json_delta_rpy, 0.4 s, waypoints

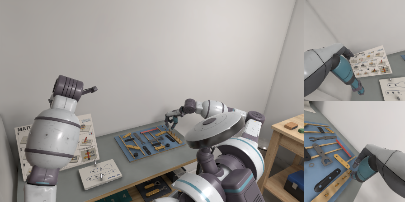R 704 -396 71, 10 1 -99, 98 16 10, 7, tips 21 38 153, 24 76 155, 8 54 93. L 659 397 449, 24 -8 -97, -97 -4 -24, 119, tips 22 14 152, 30 -130 154, 6 -130 154. Base. Camera -164 690 884, 64 -65 -40, -70 -71 3

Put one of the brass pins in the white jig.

{"right": {"position": {"x": 0.5, "y": 1.1, "z": -20.6}, "rotation": {"roll": 0.0, "pitch": 0.0, "yaw": -0.9}, "grip": 0.04, "thumb": {"thumb_x": 0.1, "thumb_y": 1.5, "thumb_z": -0.1}, "index": {"index_x": 0.0, "index_y": 0.9, "index_z": 0.0}, "middle": {"middle_x": 0.0, "middle_y": 0.0, "middle_z": -0.5}}, "left": {"position": {"x": 0.1, "y": 0.0, "z": -0.1}, "rotation": {"roll": 0.1, "pitch": 0.4, "yaw": 0.3}}, "base": {"forward": -0.6, "left": -0.4, "turn_left": 0.0}}
